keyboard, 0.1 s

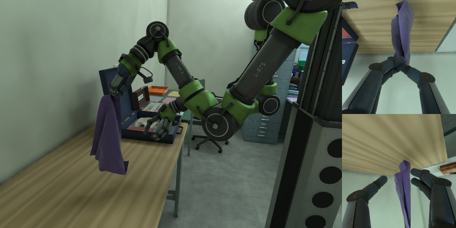R -69 371 847, -56 66 -50, 66 -1 -75, 50, tips 0 -34 145, 12 33 147, -12 33 146. L -184 169 721, -50 84 19, -36 0 -93, 0, tips 0 3 142, 12 3 144, -12 -2 146. Base. Camera 1356, 1 31 95, 100 -5 0

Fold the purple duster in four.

L> r1 w1
